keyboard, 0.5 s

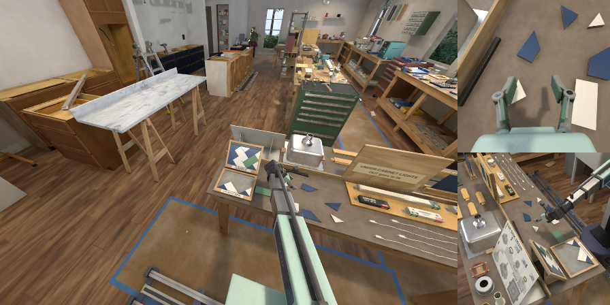R 418 809 615, 73 69 2, 0 4 -100, 65. Base. Camera 1685, 0 66 75, 100 0 0

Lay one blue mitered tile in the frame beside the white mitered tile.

> d90 f9 w7 k2 e23 l2
